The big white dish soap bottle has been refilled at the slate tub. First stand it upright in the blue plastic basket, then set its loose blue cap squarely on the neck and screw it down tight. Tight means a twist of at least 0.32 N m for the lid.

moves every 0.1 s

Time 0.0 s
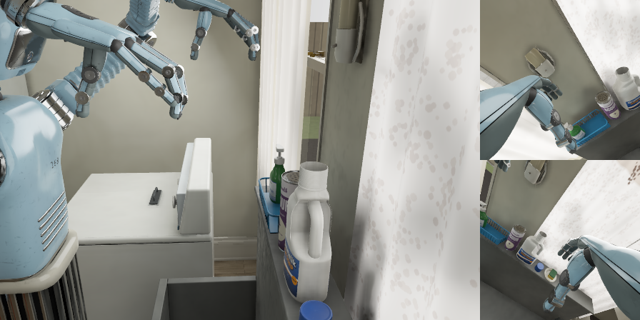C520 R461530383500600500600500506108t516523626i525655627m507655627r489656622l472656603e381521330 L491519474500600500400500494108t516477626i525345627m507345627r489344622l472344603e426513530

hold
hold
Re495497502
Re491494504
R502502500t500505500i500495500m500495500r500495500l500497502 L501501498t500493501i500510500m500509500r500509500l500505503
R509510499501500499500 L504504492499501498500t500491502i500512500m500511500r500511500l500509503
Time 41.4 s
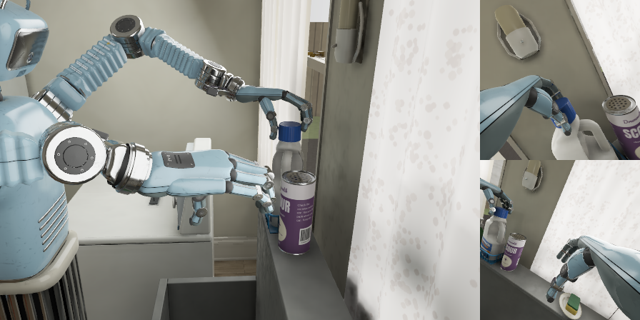C520 R496569380516593532594476523086t517538627i525641627m506641628r489641622l472644606e386535323 L531565480527593476405530510062t516450628i525372627m507371627r489372622l472368607e422513534

Lt500495500i499500500m500501500r500505500l500504499
Lt500498500i499501500l500505500
Lt500492500i499506500m500503500
Lt500486500i499512500m500506500
L500500501500503500500t500484500i499513500m500507500
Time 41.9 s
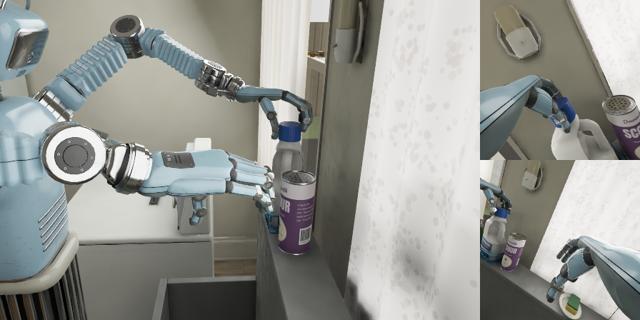C520 R495569380516593532594476523086t517538627i525641627m507641628r489641622l472644606e386535323 L531566480527593476405531511056t516445628i525373627m507372627r489376622l472373606e422513534

L500500502500509500500t501485499i499514499m500509499r499503500l500502500
L500501502500514501500
L501501502500516500500l500502500
L501500502500516500500
L501500502500515500500e507493484
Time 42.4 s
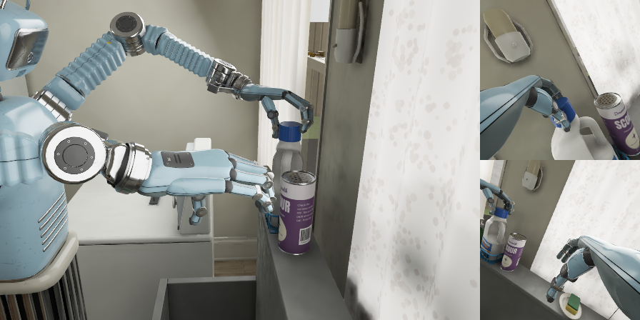C520 R495569380516593532594476523086t517538627i525641627m507641628r489641622l472644606e386535323 L531566480520593469412531536055t516444628i525373627m507372627r488379622l472376606e423511532

L500500501500512500500
L500500500500506501500
hold
hold
L499500500
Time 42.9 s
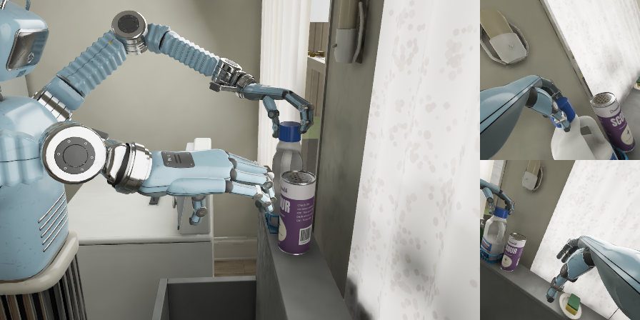C520 R495569380516593532594476523086t517538627i525641627m506641628r489641622l472644606e386535323 L531566480517593468415531543055t516444628i525373627m506372627r488379622l472376606e425510528

hold
Lt500489500i499512500m500507500
Lt500496500i500504500m500503500
Lt500501500i500499500m500499500r500499500l500499500
Lt500503500i500497500m500497500r500497500l500497500
Lt500505500i500495500m500495500r500494500l500494500
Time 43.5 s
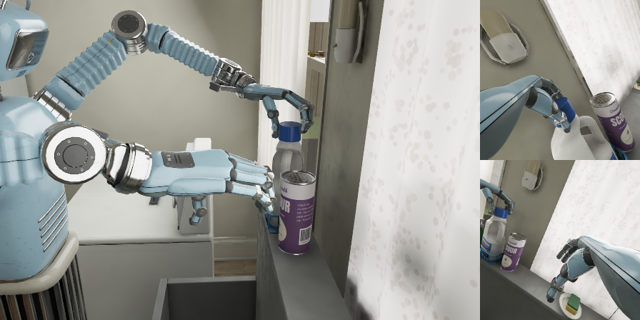C520 R495569380516593532594476523086t517538627i525641627m506641628r489641622l472644606e386535323 L531566481517593468415530543059t516446628i525370627m506370627r488378622l472375606e425510528

Lt500510500i500494500m500494500r500488500l500490500
Lt500511499i500496500m500496500l500491500
Lt500506499i500499500m500500499
L500500500500499500500i500501500m500502500
L500499500500491499500
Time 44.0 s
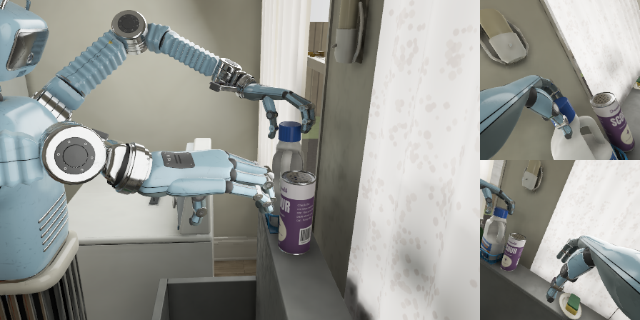C520 R495569380516593532594476523086t517538627i525641627m506641628r489641622l472644606e386535323 L531566480517593468415530543074t516456628i525366627m507366627r488366622l472364607e425510528

L500499498500482499500i500501500
L498501497500478500500e494515522
L498500498501478500500e500517517
L500498500500485499500
L500499501500495500500
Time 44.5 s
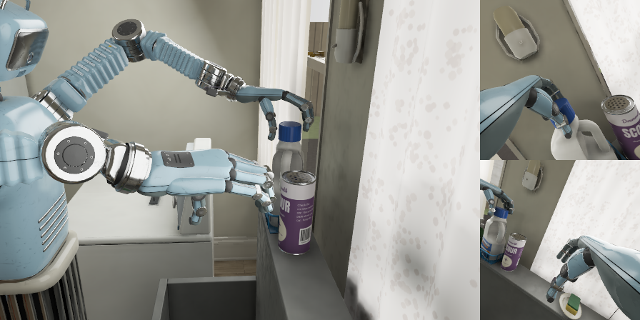C520 R495568380516593532594476523086t517538627i525641627m506641628r489641622l472644606e386535323 L531566480528593476406531511072t516455628i525366627m507367627r488366622l472364607e423516536

hold
hold
hold
hold
Lt500495500i500505500m500505500r500505500l501505500
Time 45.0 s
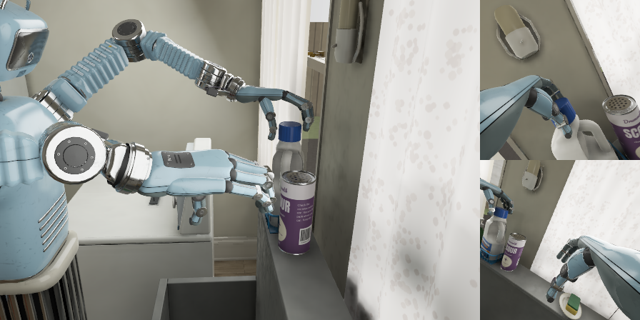C520 R495569380516593532594476523086t517538627i525641627m506641628r489641622l472644606e386535323 L531566480528593476405531511072t516455628i525367627m507367627r488366622l472364607e423516536

hold
Lt500495500i500505500m500505500r500505500l500504500
Lt500495500i500505500m500505500r500505500l500504500
Lt500501500i500505500m500501500r500505500l500504500
Lt500498500i500501500r500505500l500505500
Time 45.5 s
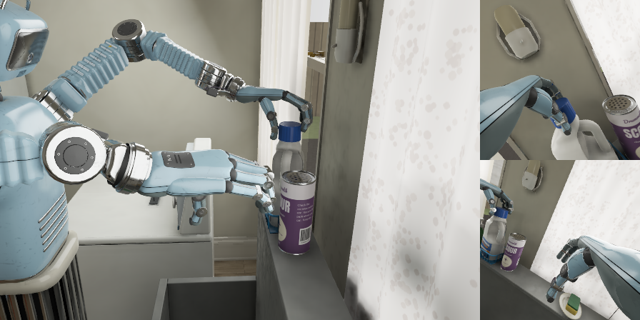C520 R496569380516593532594476523086t517538627i525641627m506641628r489641622l472644606e386535323 L531566480528593476405531511061t516450628i525373627m506372628r488375622l473372606e423516536

Lt500491500i499505500m500503499
Lt501484500i499509500m500505499
Lt501483500i499511500m500506500
Lt500484499i499513499m500508499r500502500l500502500
L500500500i499514500m500509500
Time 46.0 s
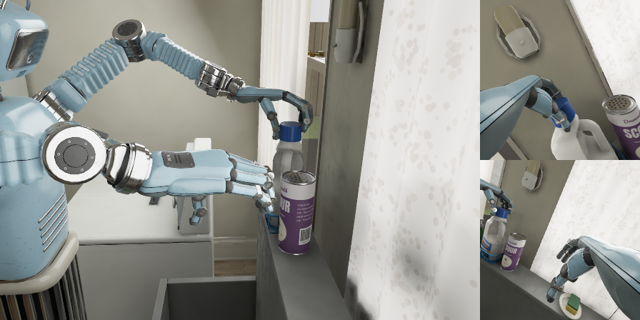C520 R495569380516593532594476523086t517538627i525641627m506641628r489641622l472644606e386535323 L531566480528593476405531510055t516444628i525373627m506372627r488378622l472375606e423516536

Lm500509499
hold
hold
Lt501493500i499508500m500505500
Lt500499500i500501500m500501500
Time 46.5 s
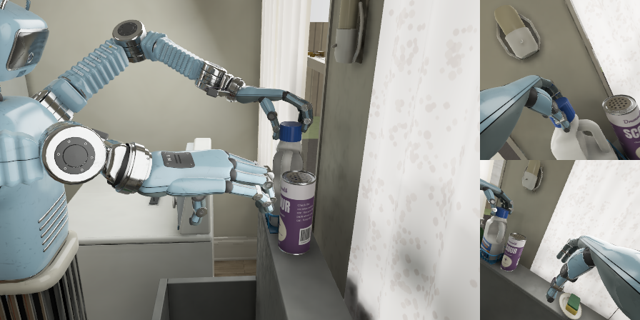C520 R495569380516593532594476523086t517538627i525641627m506641628r489641622l472644606e386535323 L531566480528593476405531510056t516444628i525372628m506372628r488379622l472376606e423516536

Lt500502500i500498500m500498500r500498500l500498500
Lt500504500i500496500m500496500r500495500l500495500
Lt500508500i500494500m500494500r500488500l500491500
Lt500510500i500494500m500494500r500489500
Lt501509499i500498500m500499500l500494500
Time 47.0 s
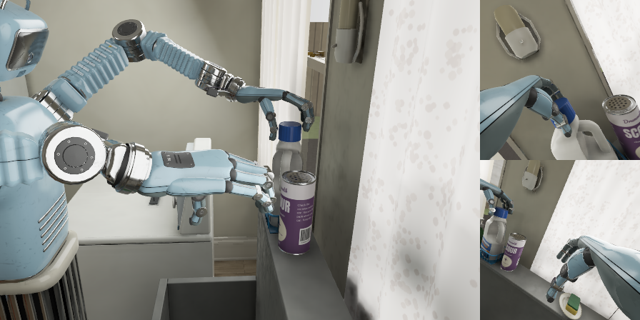C520 R495569380516593532594476523086t517538627i525641627m506641628r489641622l472644606e386535323 L531566480528593476405531511073t516454628i525365628m506365628r488367622l472367607e423516536

Lt501504500i500501500l500496500
Lt500500499
L500499501t500498500
hold
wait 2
Lt500495500i500505500m500505500r500505500l500504500
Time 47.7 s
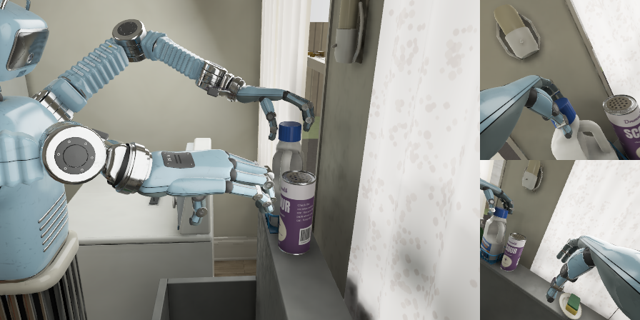C520 R495569380516593532594476523086t517538627i525641627m506641628r489641622l472644606e386535323 L532566480528593476405531511072t516455628i525367628m506367628r488366622l472364607e423516536

hold
Lt500495500i500505500m500505500r500505500l500504500
Lt500501500i500505500m500505500r500505500l500504499
Lt500501500i500505500m500505500r500505500l500504499
Lt500499500i500499500m500500499r500505500l500505500
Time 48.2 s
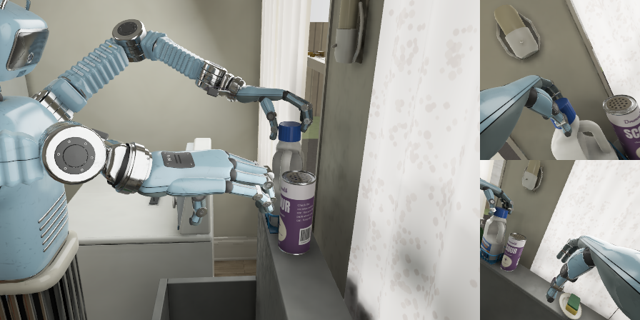C520 R496569380516593532594476523086t517538627i525641627m506641628r489641622l472644606e386535323 L532566480528593476405531511062t516452628i525374628m506374628r488375622l472371606e423516536

Lt500492501i500502500m500500499
Lt500486501i499506500m500502500
Lt500482500i499512500m500506500
Lm500507500
Li499512499m500508499r500501500l500501500
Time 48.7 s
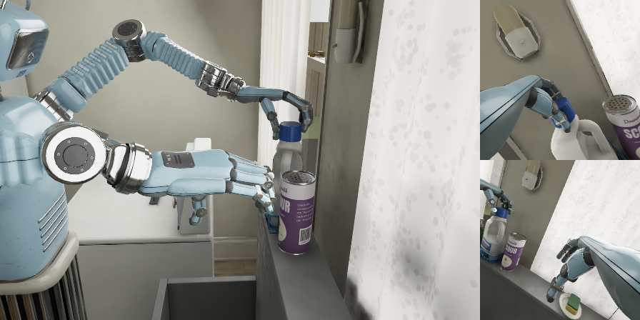C520 R495569380516593532594476523086t517538627i525641627m507641628r489641622l472644606e386535323 L532566480528593476405531511055t516444629i525374628m506373627r488377622l472374606e423516536

Li499513499
L500500501500501500500
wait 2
Lt501490499i499510500m500506500
Lt500496500i500504500m500502500
Lt500501500i500499500m500499500r500499500l500499500
Lt500503500i500497500m500497500r500497500l500497500
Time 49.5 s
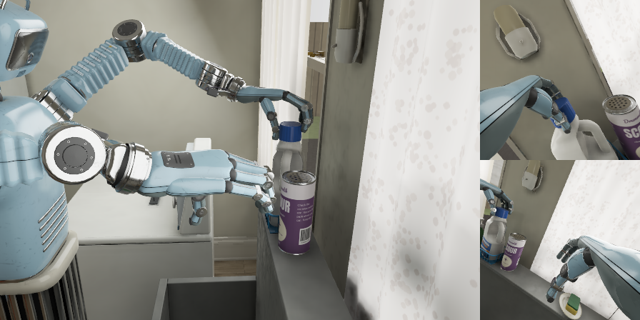C520 R495569380516593532594476523086t517538627i525641627m506641628r489641622l472644606e386535323 L532566480527593476406531511058t516446629i525373628m506372627r488377622l472374606e423516536

Lt500504500i500495500m500495500r500494500l500494500
L500500500t500507500i500494500m500494500r500489500l500490500
Lt500508499m500497500
Lt500508499i500498500
Lt500503499
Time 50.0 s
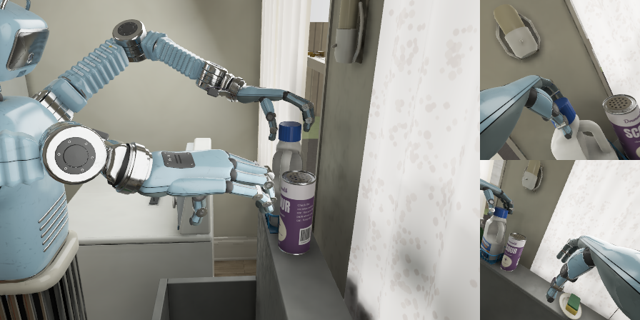C520 R496569380516593532594476523086t517538627i525641627m506641628r489641622l472644606e386535323 L532566480527593476405531511073t516456628i525367628m506367627r488366622l472364607e423516536

L499499500499499500500
L500499500t500499500
hold
hold
hold
Lt500496500i500504500m500505500r500505500l501504500
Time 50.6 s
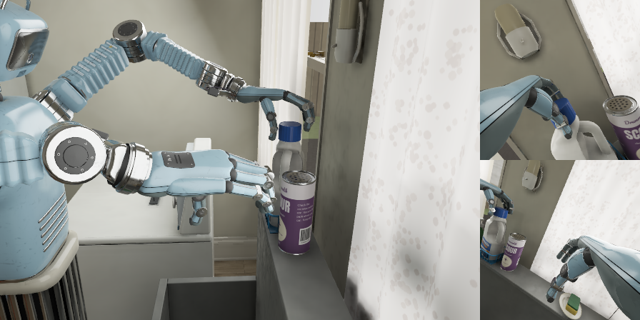C520 R496569380516593532594476523086t517538627i525641627m506641628r489641622l472644606e386535323 L532566480528593476405531510073t516456628i525367628m506367627r488366622l472364607e423516536

hold
Lt500496500i500504500m500505500r500505500l500504500
Lt500496500i500505500m500505500r500505500l500504500
Lt500501500m500505500r500505500l500504500
Li500505500m500505500r500505500l500504500
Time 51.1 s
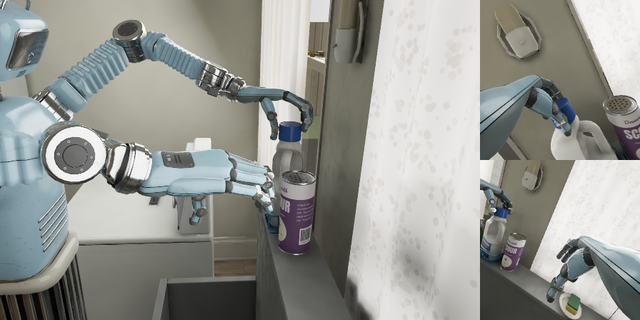C520 R495569380516593532594476523086t517538627i525641627m506641628r489641622l472644606e386535323 L532566480528593476405531510061t516452628i525373628m506374628r488374622l473371606e423516536

Li500505500m500499500r500505500l500504500
Li500505500r500505500l500504500
Lt500495501i499502500m500502500l500504500
Lt501488500i499506499m500506499
Lt501482500i499510499m500508499
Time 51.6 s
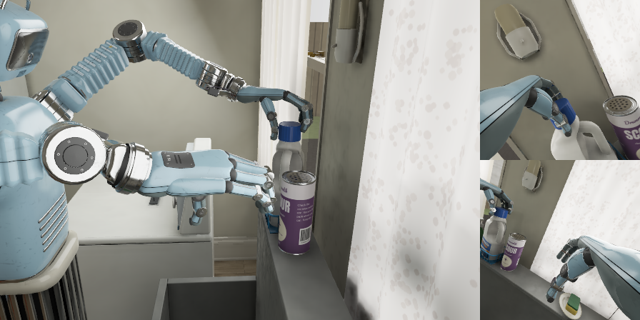C520 R495569380516593532594476523086t517538627i525641627m506641628r489641622l472644606e386535323 L532566480528593476405531510058t516451628i525376628m506375627r488380622l472377606e423516536

Li499511499
Lt500485499i499513499m500509499r500502500l500502500
Li499514499
hold
hold
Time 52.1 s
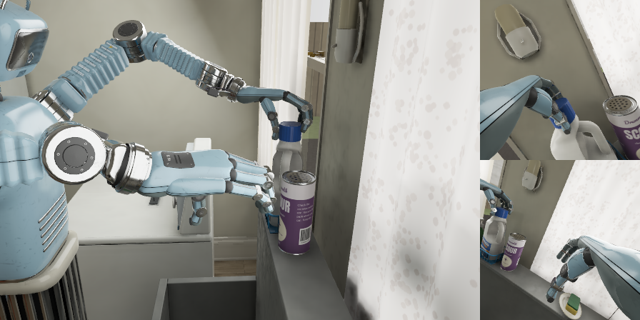C520 R495569380516593532594476523086t517538627i525641627m507641628r489641622l472644606e386535323 L532566480528593476405531510056t516448628i525376627m506375627r488382622l472378606e423516536

hold
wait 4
Lt501492500i499508500m500505500
Lt500499500i500501500m500501500
Lt500502500i500498500m500498500r500498500l500498500
L499499500t500504500i500496500m500496500r500495500l500495500
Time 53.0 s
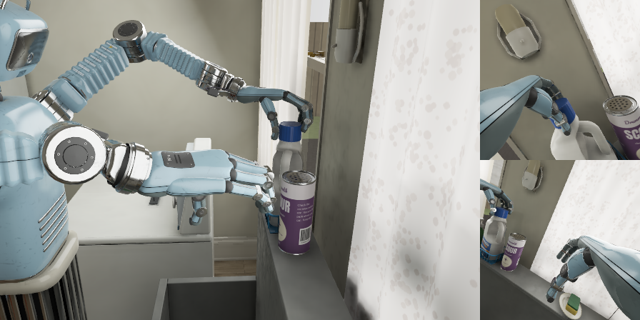C520 R495569380516593532594476523086t517538627i525641627m506641628r489641622l472644606e386535323 L532566480528593476405531510060t515450628i525374628m506373628r488381622l472378607e423516536

Lt500507500i500492500m500493500r500488500l501492500
Lt501507500i500492500m500493500r500486500l500488500
Lt501504500i500495500m500496500
Lt501500500i500499500l500494499
hold
L499499501501499500500
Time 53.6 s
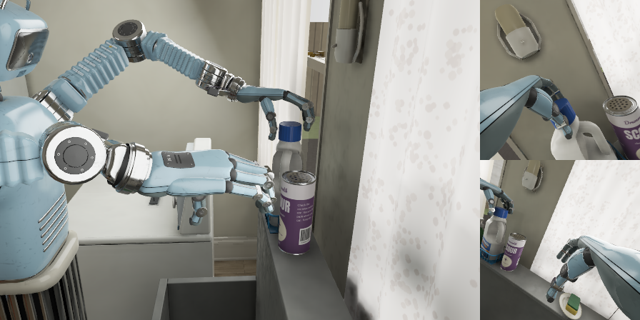C520 R495569380516593532594476523086t517538627i525641627m506641628r489641622l472644606e386535323 L532565480528593476405531510073t516456628i525366628m506366628r488366622l473364606e423516536

hold
L500500501
L500500501
hold
hold
Lt500496500i499504500m500505500r500505500l500506500
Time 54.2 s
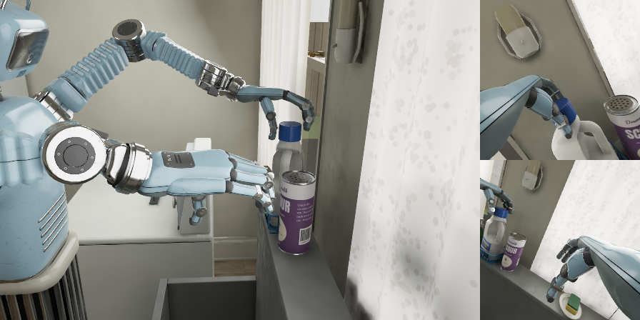C520 R495569380516593532594476523086t517538627i525641627m506641628r489641622l472644606e386535323 L532565480528593477405531510073t516455628i525366628m506366628r488366622l473364606e423516536

hold
Lt500496500i500504500r500505500l500505500
Lt500496500i500504500m500505500r500505500l500505500
Lt500496500i500504500r500505500l500505500
Lt500501500i500504500m500505500r500505500l500505500
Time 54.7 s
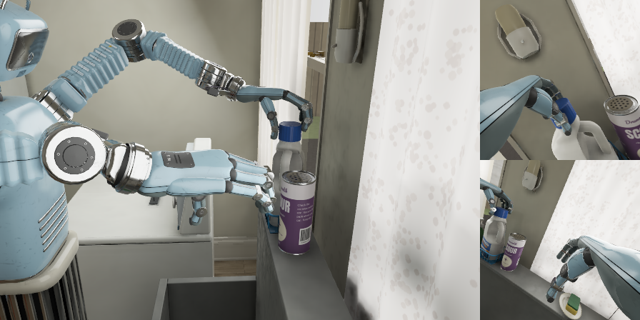C520 R495569380516593532594476523086t517538627i525641627m506641628r489641622l472644606e386535323 L532565480528593477405531510061t516450628i525373628m506373628r488375622l473374606e423516536

Lt500501500i500499500m500500499r500504500l500502500
Lt500495500i500503500m500502499
Lt500487500i499507500m500503499
Lt500482500i499512500m500506500
hold
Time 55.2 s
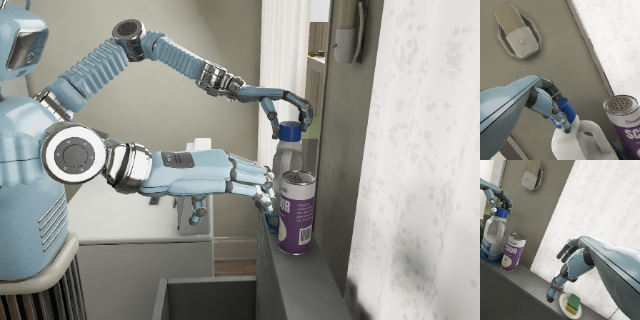C520 R495569380516593532594476523086t517538627i525641627m506641628r489641622l472644606e386535323 L532565480528593477405531510055t516445629i525374628m506373627r488378622l473375606e423516536

Lt500485499i499513499m500509499r500502500l500502500
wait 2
Lt501493500i500507500m500505500r500499500l500499500
Lt500499500i500501500m500501500
Lt500502500i500498500m500498500r500497500l500497500
L500500500t500503500i500496500m500496500r500495500l500495500
Lt500506500i500494500m500494500r500489500l500491500
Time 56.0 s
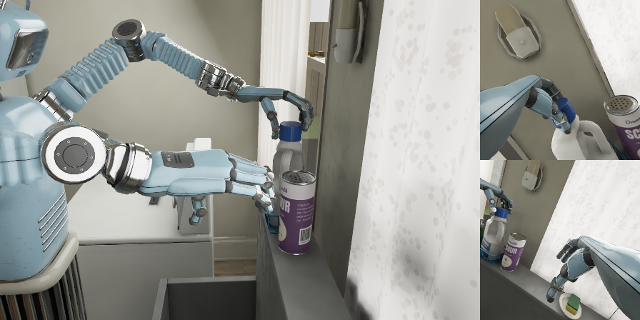C520 R495569380516593532594476523086t517538627i525641627m506641628r489641622l472644606e386535323 L532565480528593477405531510061t516448629i525370628m506370628r488375622l472372606e423516536

Lt500508500i500494500r500490500
Lt500508499i500497500m500498500r500493500l500495500
Lt500505499l500496500
L499500500t500501499
hold
hold
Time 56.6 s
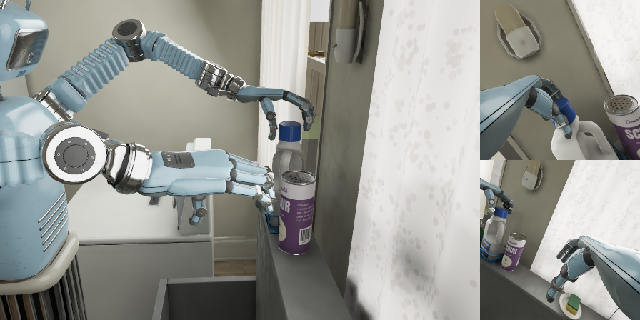C520 R495569380516593532594476523086t517538627i525641627m506641628r489641622l472644606e386535323 L532565480528593477405531510072t516455628i525366628m506367628r488366623l472363606e423516536

hold
Lt500495500i500504499m500504499r500505500l500505500
hold
Lt500495500i500505500m500505500r500505500l500505500
Lt501500500i500506500m500505500r500505500l500505500
Lt500501500m500505500r500505500l500505500
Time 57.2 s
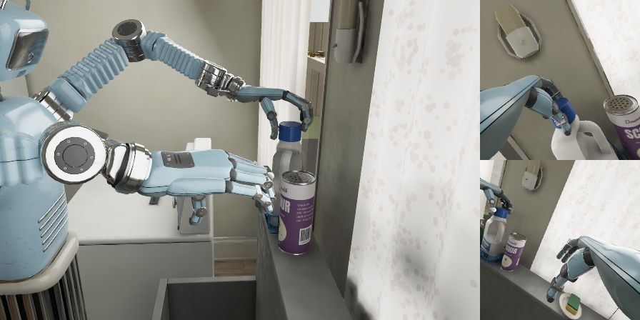C520 R495569380516593532594476523086t517538627i525641627m506641628r489641622l472644606e386535323 L532565480528593477405531510061t516451628i525373627m506373627r488373622l472371606e423516536

Li500505500m500500501r500505500l500505500
Lt500493500i500502500m500501500
Lt500486500i499506500m500503500
Lt501481500i499510500m500506499
Li499511500
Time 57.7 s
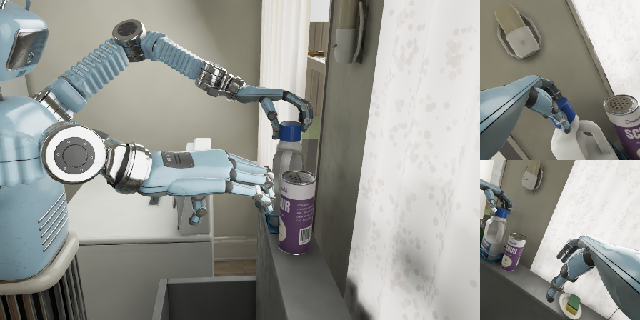C520 R495569380516593532594476523086t517538627i525641627m506641628r489641622l472644606e386535323 L532566480528593477405531510055t516445628i525374627m506373627r489377623l472375606e423516536

L500500501500501500500t501485499i499514499m500509499r500502500l500502500
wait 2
Lt500486499
hold
Lt500489500i499511500m500507500
Lt500496500i500504500m500503500
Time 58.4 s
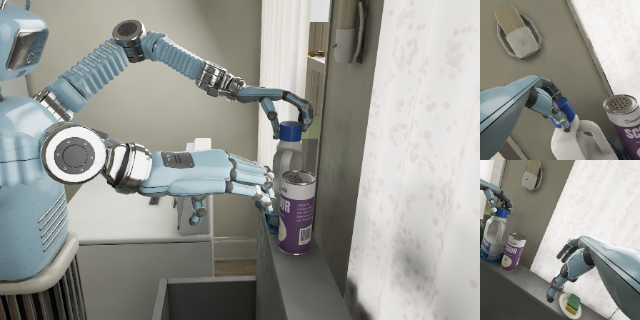C520 R495569380516593532594476523086t517538627i525641627m506641628r489641622l472644606e386535323 L532566480528593476405531510054t516444629i525374627m506373627r489379623l472377606e423516536

Lt500501500i500499500m500499500r500499500l500499500
L500500500t500503500i500497500m500497500r500497500l500497500
Lt500505500i500495500m500495500r500494500l500494500
Lt500509499i500494500m500493500r500488500l500488500
Lt501509499m500497500
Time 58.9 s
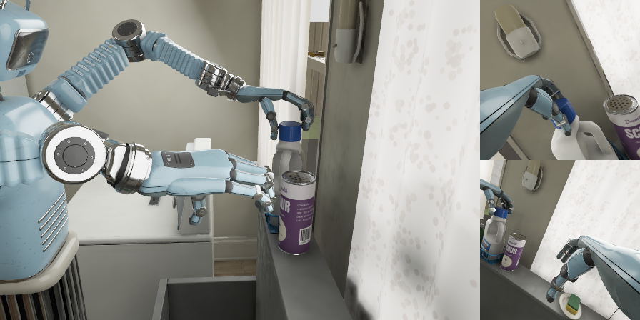C520 R495569380516593532594476523086t517538627i525641627m506641628r489641622l472644606e386535323 L532566480528593476405531510069t516452628i525367627m506366628r489370623l472367606e423516536

Lt500507499i499499500
Lt500502500
L500499500
L501499500t500499500
hold
hold
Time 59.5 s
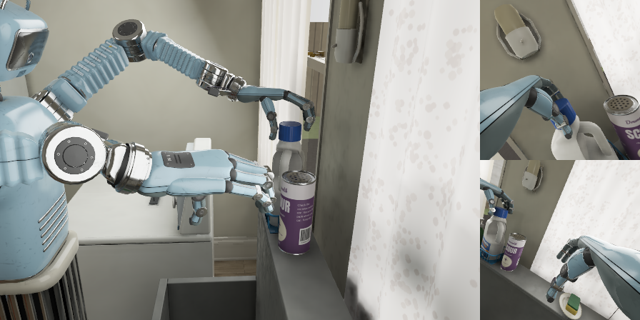C520 R495569380516593532594476523086t517538627i525641627m506641628r489641622l472644606e386535323 L532565480528593476405531510073t516456628i524367627m506366627r488366623l472364606e423516536

L500500500499499500500
hold
L499500500500500500500
Lt500496500i500505500m500505500r500505500l500505500
hold
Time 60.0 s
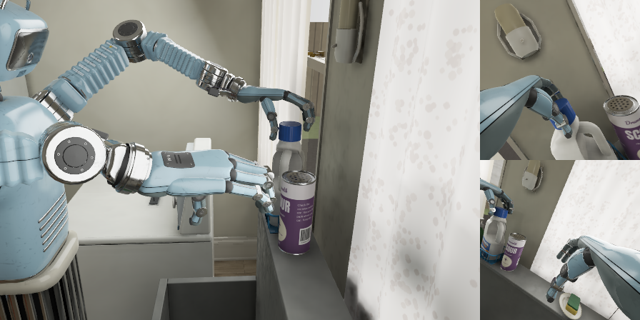C520 R495569380516593532594476523086t517538627i525641627m507641628r489641622l472644606e386535323 L532566480528593476405531510068t516454628i524370627m506369627r489369623l472367606e423516536

Lt500495500i500505500m500505500r500505500l500505500
L500499501t500501500i500505500m500505500r500505500l500505500
Li500505500m500505500r500505500l500505500
Li500505500m500505500r500505500l500505500
L500500500i501500500m500505500r500505500l500505500
Lt500494500i500502500m500501499r500504500
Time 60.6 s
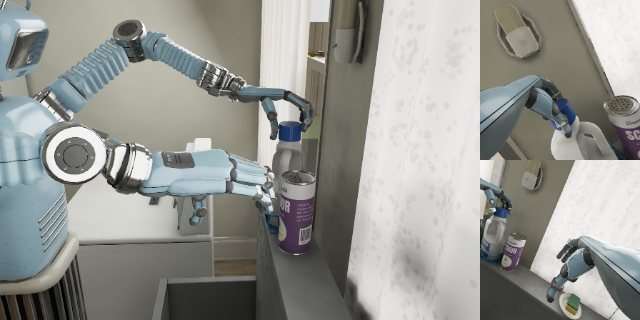C520 R496569380516593532594476523086t517538627i525641627m506641628r489641622l472644606e386535323 L532565480528593476405531510062t516454628i525376627m506376628r489377622l472375606e423516536

Lt500487501i500507500m500502500
Lt500482500i499511499m500504499
Li499511499m500506499
Lt500485499i499513499m500509499r500502500l500502500
Li499514499r500503500
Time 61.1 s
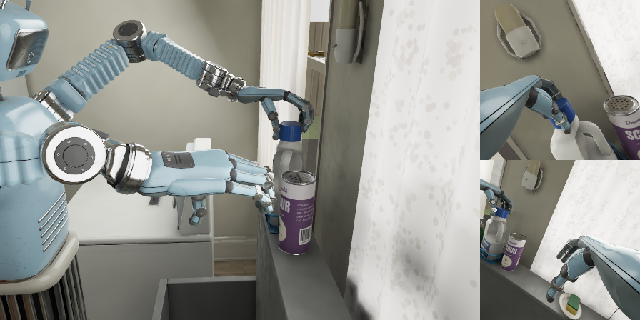C520 R495569380516593532594476523086t517538627i525641627m506641628r489641622l472644606e386535323 L532566480528593476405531510055t516447628i525376627m506375627r489380623l472378606e423516536

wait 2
Lt500493500i499508500m500505500r500501500
Lt500499500i500501500m500501500r500499500
Lt500502500i500498500m500498500r500497500l500498500
Lt500504500i500496500m500496500r500495500l500495500
Lt500506500i500491500m500492500r500488500l500489500
Lt500507500i500491500r500487500l500486500
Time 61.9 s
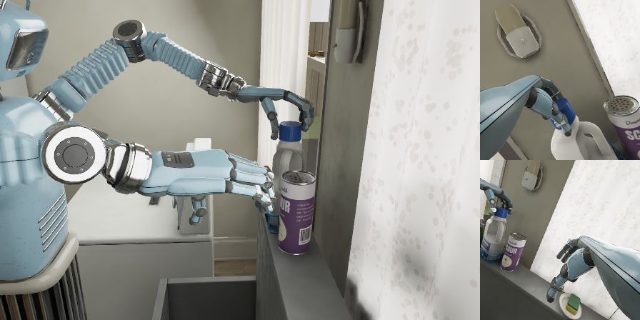C520 R495569380516593532594476523086t517538627i525641627m506641628r489641622l472644606e386535323 L532565480528593476405531510065t516453628i525371628m506370628r489376623l472373606e423516536

Lt500506499i500495500m500496500
Lt500501500
Lt500499500i500501500
hold
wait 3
L499501500
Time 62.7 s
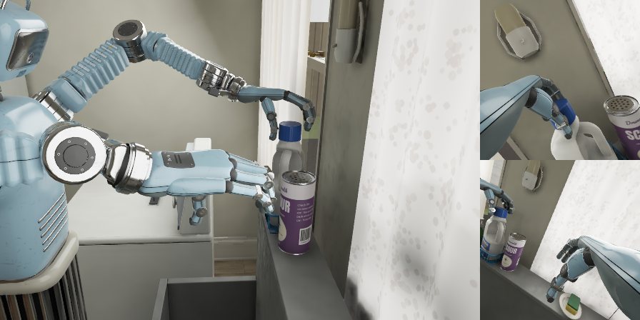C520 R495569380516593532594476523086t517538627i525641627m506641628r489641622l472644606e386535323 L532566480528593476405531510073t516456628i525367628m506366628r489366623l472363606e423516536

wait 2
L500500500
hold
Lt500497500i500504500m500504500r500504500l501505500
Li500505500m500505500r500505500
Lt500497500i500505500l500505500
Lt500497500i500505500m500505500r500505500l500505500
